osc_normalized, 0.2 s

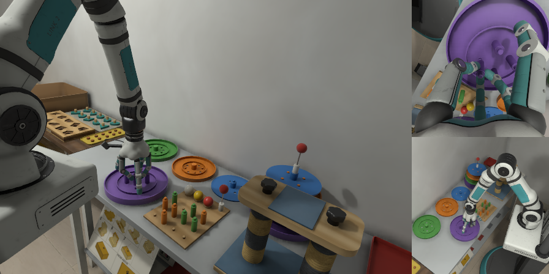R 452 18 72, 0 0 -100, 88 -47 0, 12, tips 0 -14 146, 89 -29 145, 9 11 145, -8 11 146, -89 -29 145. Base. Camera -172 -459 583, 86 31 -40, 37 -92 9

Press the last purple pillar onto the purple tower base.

[0.000, 0.000, 0.000, 0.000, 0.000, 0.000, 1.00, 0.000, -0.008, 0.001, 0.000, 0.000, 0.000, 0.001, 0.006, 0.006, -0.001, 0.006, 0.006, 0.000, 0.000, 0.000, 0.000, 0.000, 0.000]
